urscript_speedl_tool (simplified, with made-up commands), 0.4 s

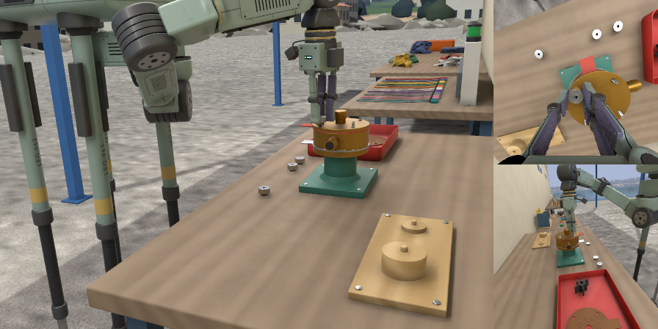R 149 185 972, 0 100 0, 68 0 73, 24. Base. Camera 350, -1 29 96, 100 5 0

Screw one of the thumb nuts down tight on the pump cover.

speedl(in_tool([-0.002, 0.002, 0.000, -0.01, 0.00, 2.23]), a=5)
rq_move(213)
set_base([0.000, 0.000, 0.000])
